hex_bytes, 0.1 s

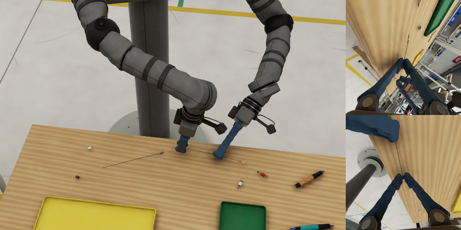R 25 1214 896, -17 98 4, -24 0 -97, 7. L 138 1227 873, -57 50 -65, -8 -82 -57, 0. Camera 1253, 0 77 64, 100 0 0

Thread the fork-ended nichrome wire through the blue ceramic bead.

800800800800800800EFB7E580B806800800800FFF
